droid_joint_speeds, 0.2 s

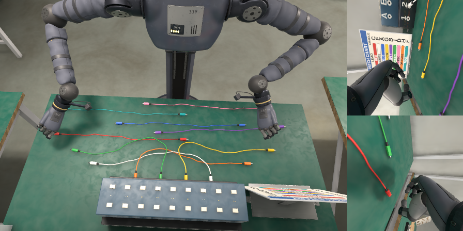R joints -34 65 -1 106 -8 -52 40, 376 -586 859, -2 -69 -72, 100 -2 -1, 10, tips 18 29 106, 18 65 108, 7 43 74, -10 41 66, -21 39 60. L joints -7 70 -38 132 -15 -73 40, 386 389 909, 20 67 -72, -96 28 0, 9, tips 18 -30 106, 17 -65 108, 7 -43 74, -10 -41 66, -21 -39 60. Torso joints 785. Base. Camera 791 -37 1760, -49 1 -87, -2 100 2

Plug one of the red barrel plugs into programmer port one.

[0.32, -0.33, -0.33, -0.23, -0.30, 0.09, -0.06, 0.89, 0.000, 0.000, 0.000, 0.000, 0.000, 0.000, 0.000, 0.000, 0.000, 0.000, 0.000, 0.000, 0.000, 0.000, 0.000, 0.00, 0.00, 0.00, 0.00, 0.00, 0.00, 0.01, 0.90, 0.000, 0.000, 0.000, 0.000, 0.000, 0.000, 0.000, 0.000, 0.000, 0.000, 0.000, 0.000, 0.000, 0.000, 0.000, 0.000, 0.000, 0.000, 0.00]
